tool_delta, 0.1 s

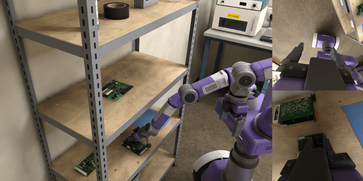R -18 1140 1220, -55 71 44, 62 0 78, 35. L 382 641 765, 0 100 0, -18 0 98, 94. Camera 1687, 1 53 85, 100 -1 0

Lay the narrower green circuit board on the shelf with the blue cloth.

R500500499500500500465 L499500500
